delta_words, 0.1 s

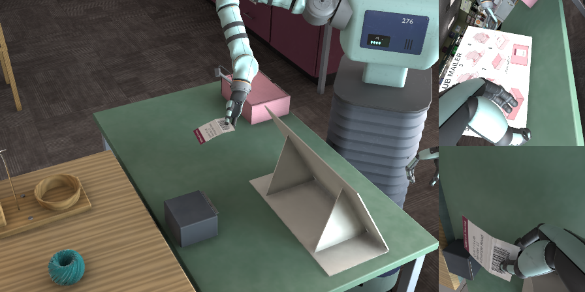R 22 939 1393, -27 8 -96, 2 100 8, 0, tips 13 35 105, 18 43 105, 3 43 105. L 541 952 1141, -11 97 -21, 95 4 -30, 36, tips 13 -15 104, 18 -64 105, 3 -63 105. Base. Camera 1901, 0 59 81, 100 0 0

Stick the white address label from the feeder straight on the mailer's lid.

R right 0t501514495i499491496m501496498 L right 0 tipaway 0 open 1t501500500i500500500m500500500 B499499499
